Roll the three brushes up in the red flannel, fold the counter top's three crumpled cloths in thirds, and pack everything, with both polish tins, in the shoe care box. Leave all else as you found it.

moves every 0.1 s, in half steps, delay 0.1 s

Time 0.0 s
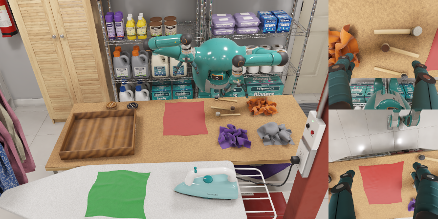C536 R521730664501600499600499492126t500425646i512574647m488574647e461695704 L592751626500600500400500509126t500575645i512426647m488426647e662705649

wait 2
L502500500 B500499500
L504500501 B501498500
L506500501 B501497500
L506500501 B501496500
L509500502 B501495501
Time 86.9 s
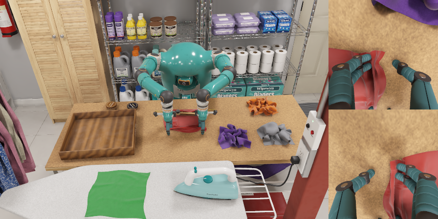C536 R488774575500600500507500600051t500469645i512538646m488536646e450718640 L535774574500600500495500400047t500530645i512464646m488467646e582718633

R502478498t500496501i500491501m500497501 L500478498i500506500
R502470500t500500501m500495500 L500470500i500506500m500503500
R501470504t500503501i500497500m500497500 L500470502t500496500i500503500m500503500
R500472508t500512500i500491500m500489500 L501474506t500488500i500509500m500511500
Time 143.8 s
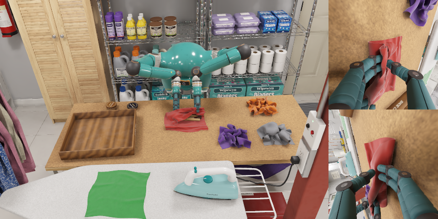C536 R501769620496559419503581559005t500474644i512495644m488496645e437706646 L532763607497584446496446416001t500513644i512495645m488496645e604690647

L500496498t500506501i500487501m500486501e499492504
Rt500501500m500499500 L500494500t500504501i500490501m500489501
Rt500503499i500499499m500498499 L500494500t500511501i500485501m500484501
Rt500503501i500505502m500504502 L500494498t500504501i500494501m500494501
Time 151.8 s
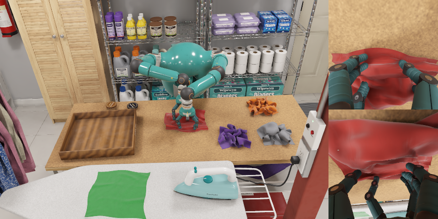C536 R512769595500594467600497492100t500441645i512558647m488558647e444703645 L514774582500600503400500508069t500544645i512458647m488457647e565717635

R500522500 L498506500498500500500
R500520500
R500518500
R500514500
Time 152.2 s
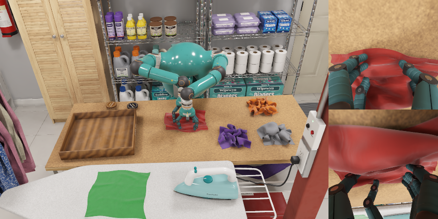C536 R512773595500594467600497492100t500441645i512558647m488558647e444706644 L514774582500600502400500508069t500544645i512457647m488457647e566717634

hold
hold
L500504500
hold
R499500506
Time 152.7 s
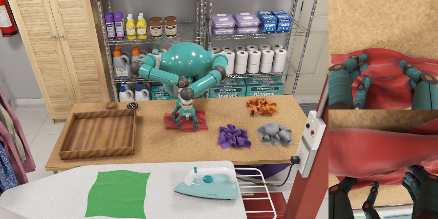C536 R512774595500594467600497492100t500441645i512558647m488558647e444706644 L514774582500600502400500508069t500544645i512457647m488457647e566717634

R500502512 L500502500500500500500i500499500
R501502516
R501500516
R501500516
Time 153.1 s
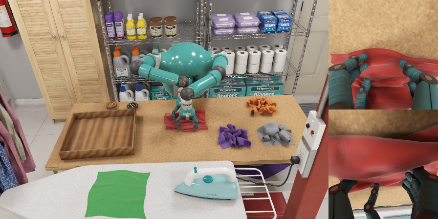C536 R512774599500594467600497492100t500441645i512558647m488558647e443705645 L514774582500600501400500508070t500544645i512457646m488457647e566717634

R501500516
R503500516
R503500516
R501500516
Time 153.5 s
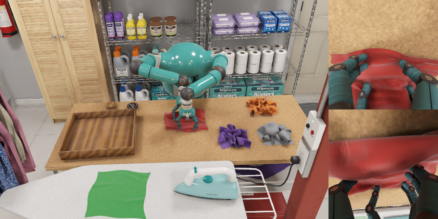C536 R513774602500594467600497492100t500441645i512558647m488558647e442705645 L514774582500600501400500508070t500544645i512457646m488457647e566717634

R501502516t500499501e501488504
R501502514e499488504 Lt500501501
R501500514e498496502
hold
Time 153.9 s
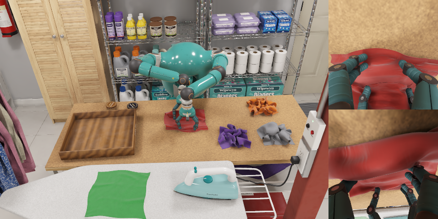C536 R513774605500594467600497492101t500440646i512558647m488558647e442703646 L514774582500600501400500508070t500544646i512457646m488457647e566717634

Rt500501500
R500502500
hold
hold
R501498504502500500500t500501499 Lt500500499
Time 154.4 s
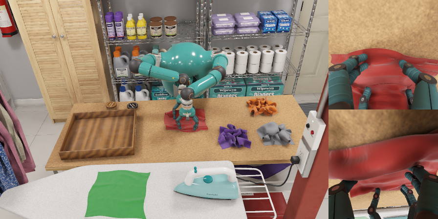C536 R513774606500594467600497492101t500440646i512558647m488558647e442703646 L514774582500600502400500508070t500544646i512457646m488457647e566717634

R502496508504500501500
R502496508504500501500
R502496508504500501500
R502496508504500501500 Li500500501
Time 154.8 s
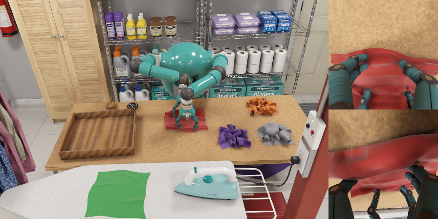C536 R513773607499595469600498492100t500441645i512558647m488558647e443703646 L514774582500600502400500508070t500544645i512457646m488457647e566717634

R502496508505500503500
R500498510505500503500
R502498510504500501500
R502498510504500501500
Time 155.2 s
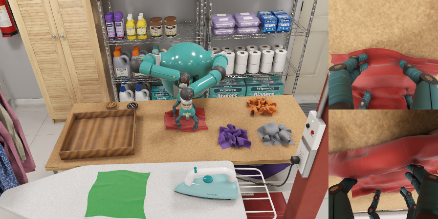C536 R513772610498596473600500492100t500441645i512558647m488558647e443702646 L514774582501600501400500508070t500544645i512457647m488457647e566717634

R502498508 Li500499500
R500498508503500504500
R500498510505500503500
R502498510504500501500
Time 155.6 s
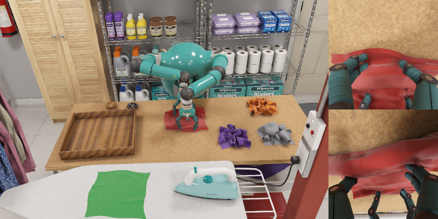C536 R513772612496597475600502492100t500441645i512558647m488558647e444702646 L514774582501600501400500508070t500544645i512457647m488457647e566717634

R502498510504500501500
Li500499500
hold
hold
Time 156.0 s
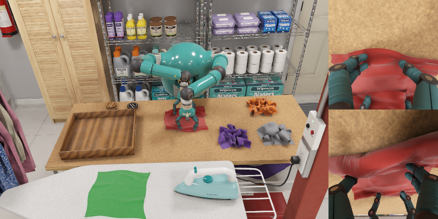C536 R514771613496597477600503492100t500441645i512558647m488558647e445702646 L514774582501600501400500508070t500544645i512457647m488457647e566717634

R498494492 L502490500500498500500t500491500i500508500m500508500
R499488484498500500500 L502478500500494500500t500488500i500512500m500512500
R498486480498500498500 L504472499500492500500t500488500i500512500m500512500
R498486482498498498500t500504501i500496500m500496500 L504474499500492500500t500488500i500512500m500512500
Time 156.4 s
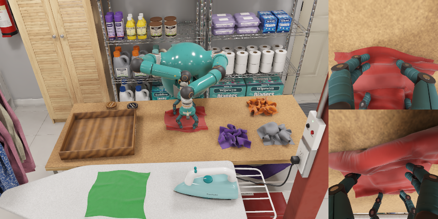C536 R513769610496597476600502492100t500441645i512558647m488558647e445701646 L515770582501600501400501504048t500533645i512467647m488468647e566715635

R497484486500488502500t500512501i500488500m500488500 L506478499500484500500t500495499i500504499m500504499
R496482489503476504500t500511500m500488500 L508482500500474500500t500486496i500511497m500511497
R494482491503472505500t500509500i500488500m500488500 L512484500498470500500t500499500i500502500m500502500
R490482492503472505500i500488500m500488500e493492506 L514484499498468500500t500492499i500507499m500507499
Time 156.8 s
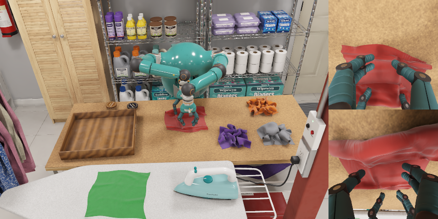C536 R512766608497597477600504506078t500452646i512547647m488547647e444701646 L516766581500600501401501488030t500523643i512476645m488476645e568713635

R488480492503472505500t500503500i500488500m500488500 L516486499500468500500t500503502i500499501m500499501
R487480495505472505500t500505500i500488500m500488500 L518486500500470500500t500497500i500503500m500503500
R485482495505470505500t500507500i500488500m500488500 L518488500500470500500t500504501i500498501m500498501
R483482495503470505500t500509500i500495500m500495500 L520488500500470500500
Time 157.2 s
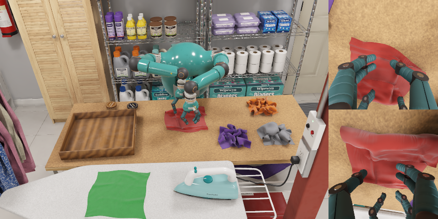C536 R509761606498598480595508531057t500458646i512532647m488532647e441700647 L521763581500600501407500462030t500524645i512476646m488477646e571711635

R483482495503472505500t500511500i500495500m500495500 L520490500500470500500t500503501
R482484493505472505500t500512500i500496500m500496500 L520490500498468500500
R482488493505472505500t500502499i500496499 L518492500498468498500
R482490493503472504500t500509498i500490498m500490498 L518494500500470498500
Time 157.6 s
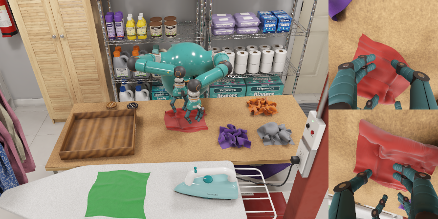C536 R506758605498598482587510548042t500468646i512528647m488528647e439700648 L525761581500600500417500444034t500526645i512475646m488475646e576708635

R484492493503472505500t500502500i500499500m500499500e491494506 L516496501500470500500
R484494491505472505500t500510499i500495499m500495499 L515498501500470500500
R487496488505472503500t500501501i500503501m500503501 L513500501500472500500
R485502487505472503500 L511502502500474500500
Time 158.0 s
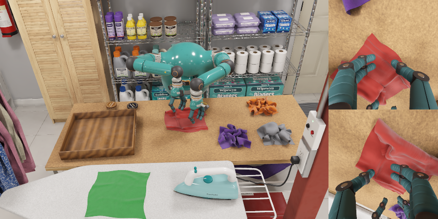C536 R502756603499599484574511566032t500475645i512524646m488524646e437701649 L528761582500600500432500427034t500526645i512475646m488475646e579707635

R485504487506472501500 L508502500500474500500e509488506
R487504486506472501500i500502500m500502500 L508502500500474500500e507490505
R487504484504472501500t500499500 L510502500500474500500
R488506480505472503500i500501500 L511502502500474500500
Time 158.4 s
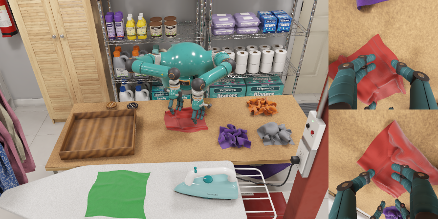C536 R499757600501599488558509581037t500473645i512526646m488527647e436703648 L530761582500600500448500415034t500526645i512475646m488475646e581706636

R487508478507472503500 L509504502500474500500
R488510480506472501500 L509506502500474500500
R485512479504472501500 L508506500500474500500
R487512476504472501500 L506506501500474500500
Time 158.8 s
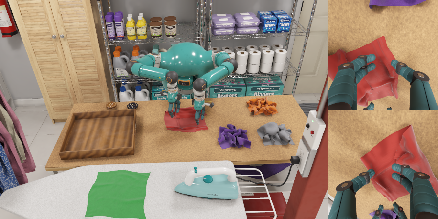C536 R496759595501600493540506592038t500472645i512527646m488527647e437707646 L532762582500600500466500406034t500526645i512475646m488475646e583705636

R486514474506472501500 L507508503500474500500
R486516474507472503500 L507510503500474500500
R488518474505472503500e518510490 L507512503500474500500
R488520472504472501500e517508492 L505512503500474500500
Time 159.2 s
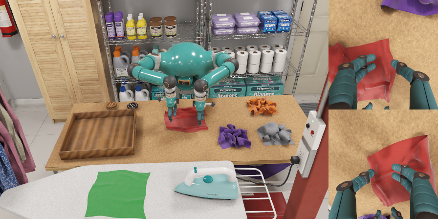C536 R494763590501600498519502598038t500472645i512527646m488527647e440710644 L533764583500600500485500401034t500526645i512475646m488475646e585705636

R488522472504472501500e518514490 L504514501500474500500
R486522474504474501500 L502514502500476500500
R492514483504484501500 L502510502500484500500
hold
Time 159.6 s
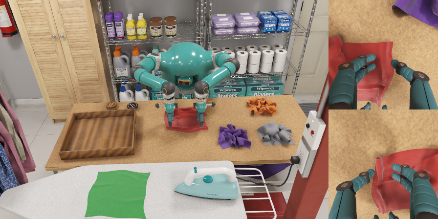C536 R491767585500600501502499600038t500472645i512527646m488527647e444713642 L534767583500600500502500400034t500526645i512475646m488475646e586706636

hold
hold
hold
R505514497498500498500 L498512502
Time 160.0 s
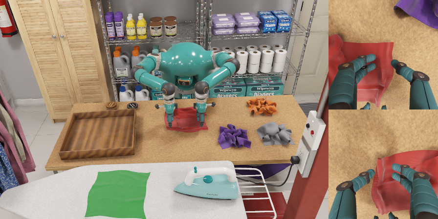C536 R491767585500600502502498600038t500472645i512527646m488527647e444713642 L534767583500600500502500400034t500526645i512475646m488475646e586706636

R509526496 L497526505
R510528498498500500500 L498528502
R506522499 L498522502
R502518500 L498516502
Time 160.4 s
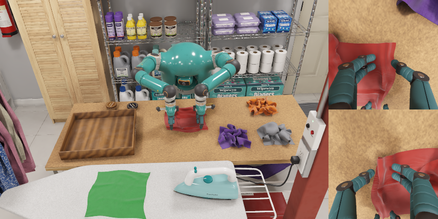C536 R493772584500600500501500600038t500472645i512527646m488527647e444716641 L533772584500600500502500400034t500526645i512475646m488475646e587708636

R500512500 L500514500
R500508500 L500512500
R500506500 L500508500
hold
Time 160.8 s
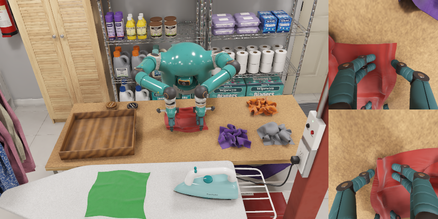C536 R493774584500600500502500600038t500472645i512527646m488527646e444717641 L533774584500600500502500400034t500526645i512475646m488475646e587709635

Rt500504500i500497500m500496500
Rt500505499m500497500 Lt500496499i500503499m500503499
Rt500511497i500492498m500492498 Lt500492498i500506499m500505499
Rt500517494i500486496m500487496 Lt500490497i500507498m500507498
Rt500512496i500489497m500489497 Lt500490497i500508498m500509498
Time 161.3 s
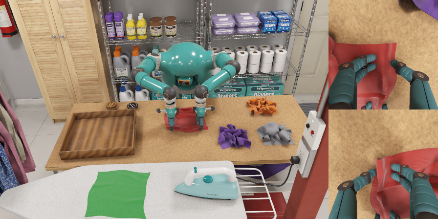C536 R493774584500600500502500600027t500479644i512523646m488523646e444717641 L533774584500600500502500400027t500522644i512478646m488477646e587709635

Rt500511497i500490498m500490498 Lt500490497i500509498m500510498
L500502500t500490497i500509498m500510498
Rt500503500m500496500 Lt500492498i500507499
Rt500499502i500499501m500499501 Lt500496500m500504500
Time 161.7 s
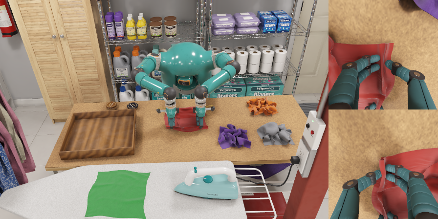C536 R493774584500600500502500600002t500492640i512511643m488511643e444717641 L533775584500600500502500400003t500509641i512488644m488488643e587709635

Lt500500502i500502501
Rt500497503i500501502m500501502 Lt500502502m500500501
Rt500500501i500499501m500500501 Lm500501501
Rt500502500i500498500m500498500
R500502498t500505499i500496499m500496499 Lt500499500i500502500m500502500
